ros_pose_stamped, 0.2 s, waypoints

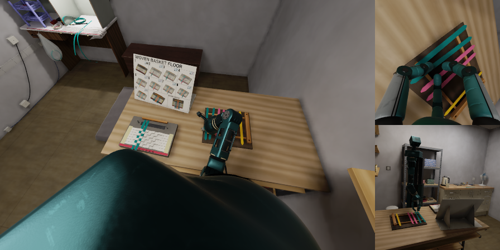R 479 245 73, 41 29 -87, 85 -47 24, 22, tips 0 -19 152, 17 10 153, -17 10 153. Base. Head 44 58. Camera 79 48 766, 38 37 -85, 70 -71 0
pose: {position: {x: 0.4788, y: 0.2446, z: 0.0728}, orientation: {x: -0.817, y: -0.516, z: -0.258, w: 0.013}}
gripper: {position: 0.0224}
thumb: {thumb_x: 0.0000, thumb_y: -0.0195, thumb_z: 0.1525}
index: {index_x: 0.0172, index_y: 0.0099, index_z: 0.1528}
middle: {middle_x: -0.0167, middle_y: 0.0096, middle_z: 0.1527}
base: {forward: 0.0000, left: 0.0000, turn_left: 0.000}
head: {pan: 0.776, tilt: 1.016}

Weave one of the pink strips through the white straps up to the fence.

pose: {position: {x: 0.5224, y: 0.2145, z: 0.0682}, orientation: {x: -0.817, y: -0.516, z: -0.258, w: 0.009}}
gripper: {position: 0.0227}
thumb: {thumb_x: 0.0000, thumb_y: -0.0193, thumb_z: 0.1525}
index: {index_x: 0.0174, index_y: 0.0099, index_z: 0.1527}
middle: {middle_x: -0.0166, middle_y: 0.0100, middle_z: 0.1526}
base: {forward: 0.0003, left: 0.0000, turn_left: 0.000}
